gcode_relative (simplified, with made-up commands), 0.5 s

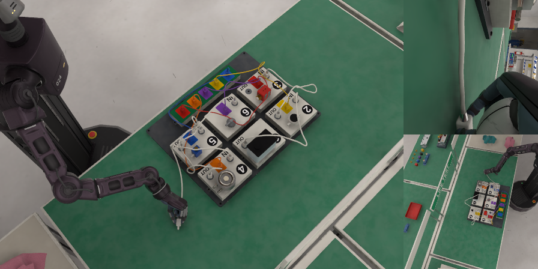R 546 -374 11, 8 -73 -68, 99 11 0, 4, tips 12 27 104, 13 50 105, 5 37 57, -8 34 51, -17 33 46. Base. Camera 754 -737 1486, -10 43 -90, 99 13 -5

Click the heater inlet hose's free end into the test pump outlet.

G91 G1 X1.0 Y-0.2 Z44.3 A3.2 B0.2 C-1.0 S0.0
M100 (thumb) 1.9 8.2 -3.3
M100 (index) 1.7 -6.4 -2.9
M100 (middle) 0.1 0.6 -2.5
M100 (ring) 0.2 0.8 -2.7
M100 (little) -0.3 1.1 -2.0
